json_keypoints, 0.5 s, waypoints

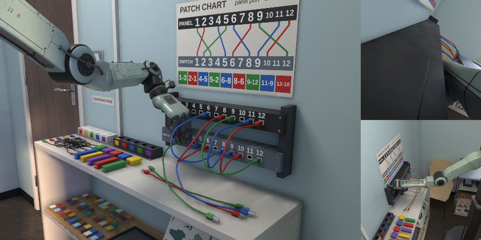R 227 670 128, 6 10 -99, 93 -38 2, 1, tips 18 42 148, 21 70 150, 8 54 76, -14 51 68. Base. Camera 698 -254 411, -45 87 -20, 89 45 0
{"arm": {"points": [220.0, 658.7, 247.0, 217.9, 674.0, 127.5, 237.0, 666.3, 128.0], "thumb": [17.9, 42.5, 148.4], "index": [21.4, 70.4, 149.9], "middle": [8.1, 53.9, 75.7], "ring": [-13.7, 51.4, 67.6]}, "base": [0.0, 0.0, 0.000]}

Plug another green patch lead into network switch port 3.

{"arm": {"points": [220.9, 660.9, 247.1, 219.2, 676.5, 127.7, 237.7, 669.0, 128.1], "thumb": [21.6, 54.3, 144.8], "index": [22.8, 58.5, 146.0], "middle": [8.0, 54.0, 76.2], "ring": [-13.6, 50.6, 68.0]}}
